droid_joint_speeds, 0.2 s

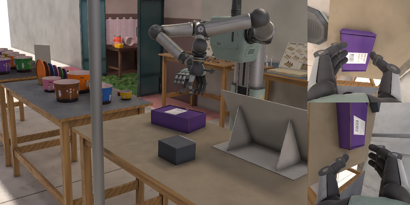R joints 90 30 -131 132 17 -69 95, 500 8 169, 77 39 -50, 44 23 87, 50, tips 0 -35 145, 23 33 147, 0 33 147, -23 33 147. L joints 111 36 -117 93 -72 10 -18, 600 242 200, 11 3 -99, 96 27 12, 55, tips 0 37 145, 23 -36 147, 0 -36 147, -23 -36 147. Torso joints 781. Base. Camera 1865 1602 625, -57 -78 -25, -81 59 1

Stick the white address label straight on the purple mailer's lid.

done
